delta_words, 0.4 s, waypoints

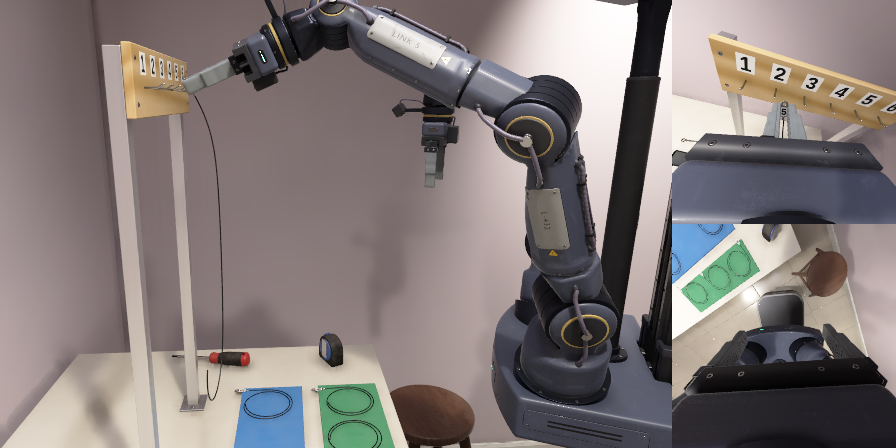R 219 162 1093, 0 100 0, 34 0 94, 110. L -204 -21 741, -91 42 -8, -17 -17 97, 10. Camera 1395, 0 24 97, 100 -1 0

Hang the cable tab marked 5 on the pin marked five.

R right 0 tipaway 0 L left 3 up 4 away 94 tipaway 0 close 2
